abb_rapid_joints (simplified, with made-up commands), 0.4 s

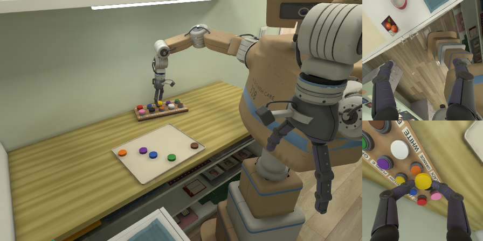R joints 106 63 -125 72 -66 9 36, 412 -566 91, 12 -5 -99, 43 90 1, 32, tips 0 -23 146, 0 25 147. L joints 11 147 22 131 -58 60 -113, 224 341 370, 0 0 -100, 0 -100 0, 126, tips 0 75 146, 0 -74 147. Torso joints 546. Base. Camera 465 595 661, -13 -84 -52, -98 17 -3
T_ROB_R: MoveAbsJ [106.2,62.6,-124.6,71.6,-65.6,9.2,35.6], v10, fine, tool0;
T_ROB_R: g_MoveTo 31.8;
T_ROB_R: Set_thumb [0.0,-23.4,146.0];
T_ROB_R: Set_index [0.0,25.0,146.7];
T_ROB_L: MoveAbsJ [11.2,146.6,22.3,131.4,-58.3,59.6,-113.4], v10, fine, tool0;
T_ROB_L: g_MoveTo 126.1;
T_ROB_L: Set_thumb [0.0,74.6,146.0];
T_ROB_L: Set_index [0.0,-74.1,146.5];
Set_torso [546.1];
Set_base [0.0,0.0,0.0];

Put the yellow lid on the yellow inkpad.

T_ROB_R: MoveAbsJ [96.9,59.7,-122.8,49.7,-62.3,17.4,20.5], v300, fine, tool0;
T_ROB_R: g_MoveTo 17.1;
T_ROB_R: Set_thumb [0.0,-9.6,141.6];
T_ROB_R: Set_index [0.0,4.3,139.9];
T_ROB_L: MoveAbsJ [11.1,146.6,22.3,131.5,-58.3,59.5,-113.4], v10, fine, tool0;
